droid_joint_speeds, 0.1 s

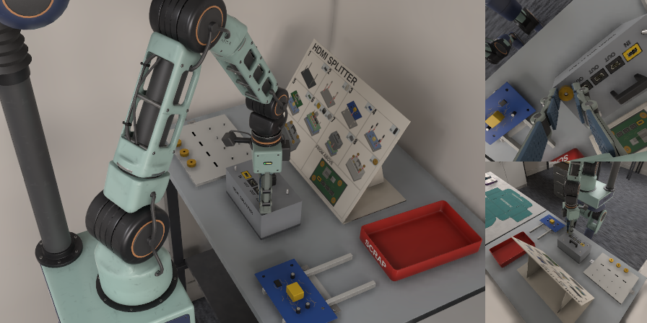R joints -21 22 4 124 -3 33 51, 385 162 960, 1 0 -100, 40 92 1, 25. Torso joints 420. Base. Camera -137 -770 1970, 34 69 -64, 89 -45 0

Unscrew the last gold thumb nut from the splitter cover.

[0.48, 0.02, 0.53, 0.01, -0.36, 0.03, -1.92, 0.86, 0.000, 0.000, 0.000, 0.00]
